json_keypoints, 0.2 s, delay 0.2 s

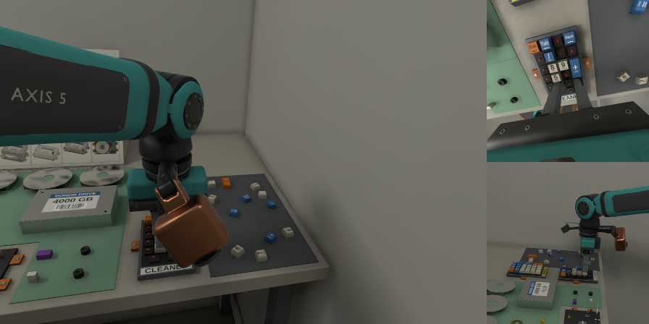R 512 121 38, 0 1 -100, 77 -64 -1, 25. Camera 255 -191 379, 74 51 -45, 60 -80 7
{"arm": {"points": [511.8, 119.6, 157.7, 494.5, 135.2, 37.8, 529.3, 106.4, 37.6]}}

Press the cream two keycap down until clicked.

{"arm": {"points": [510.5, 120.6, 146.0, 493.5, 135.1, 25.9, 528.4, 106.3, 26.0]}}
